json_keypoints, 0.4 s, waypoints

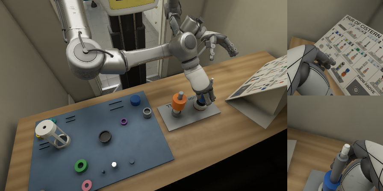R 558 165 97, 4 37 -93, 99 -13 -1, 50, tips 13 17 134, 26 83 136, 7 83 136, -11 45 64. L 399 362 133, 89 -6 -46, -7 -100 0, 104, tips 9 10 133, 25 -112 135, 6 -113 135, -11 -113 131. Base. Camera 845 -191 600, -59 18 -79, 33 94 -3
{"right": {"points": [553.2, 121.0, 208.7, 523.6, 169.8, 97.5, 592.8, 160.4, 96.9], "thumb": [13.0, 16.9, 134.1], "index": [25.9, 82.9, 135.6], "middle": [6.7, 83.0, 135.6], "ring": [-10.7, 44.7, 64.4]}, "left": {"points": [292.7, 369.4, 187.6, 394.8, 300.3, 132.5, 403.5, 423.7, 132.7], "thumb": [8.8, 10.0, 133.1], "index": [24.9, -112.4, 134.9], "middle": [6.5, -112.6, 135.3], "ring": [-11.4, -113.2, 131.3]}, "base": [0.0, 0.0, 0.000]}

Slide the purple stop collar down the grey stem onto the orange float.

{"right": {"points": [553.0, 118.1, 214.6, 523.4, 166.9, 103.4, 592.6, 157.5, 102.8], "thumb": [13.5, 17.6, 134.1], "index": [25.8, 83.9, 135.6], "middle": [6.6, 82.8, 135.5], "ring": [-10.7, 43.7, 70.4]}, "left": {"points": [292.8, 369.3, 187.6, 394.9, 300.2, 132.5, 403.6, 423.6, 132.7], "index": [24.9, -112.5, 134.8]}, "base": [0.0, 0.1, 0.000]}
